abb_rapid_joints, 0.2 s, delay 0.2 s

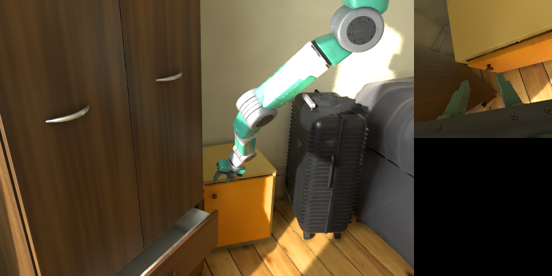R joints 21 49 128 62 -3 -31 -62, 229 -454 466, 26 -51 -82, -95 1 -30, 49. Torso joints 90. Base. Camera 662 917 1333, -23 -88 -42, -96 26 -1
MoveAbsJ [21.2,48.7,128.1,61.6,-2.7,-31.1,-62.1], vmax, fine, tool0;
g_MoveTo 49.0;
Set_torso [90.2];
Set_base [0.0,0.0,0.0];

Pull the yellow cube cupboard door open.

MoveAbsJ [20.9,49.1,128.4,62.7,-3.1,-31.6,-61.9], vmax, fine, tool0;
Set_torso [48.6];
Set_base [-0.1,0.0,0.0];
